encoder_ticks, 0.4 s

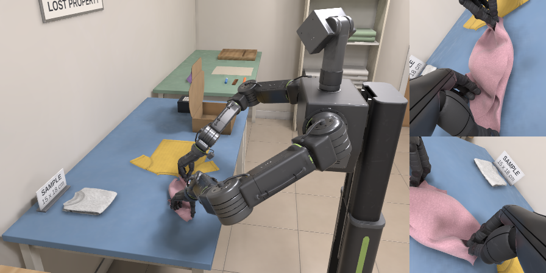R joints 74 42 -104 100 36 -45 64, 545 -124 48, 1 1 -100, 94 33 1, 0, tips 12 36 104, 19 40 105, 3 40 106, -11 38 102, -24 40 92. L joints 66 35 -101 98 31 -40 55, 511 45 14, 4 -3 -100, -81 58 -5, 58, tips 14 -4 105, 18 -74 106, 3 -74 105, -10 -74 103, -23 -77 91. Torso joints 754. Base. Camera 246 1091 821, 16 -89 -42, -98 -17 -1
2887,2525,870,3185,2462,1532,2777,0,12,36,104,19,40,105,3,40,106,-11,38,102,-24,40,92,2800,2442,897,3166,2400,1594,2679,58,14,-4,105,18,-74,106,3,-74,105,-10,-74,103,-23,-77,91,754,0,0,2048

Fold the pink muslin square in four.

2887,2526,870,3186,2461,1532,2778,0,18,69,83,14,19,93,4,29,99,-11,38,102,-23,40,92,2790,2458,899,3183,2382,1592,2687,79,15,12,103,18,-80,106,4,-80,105,-11,-80,102,-23,-81,90,754,0,0,2048
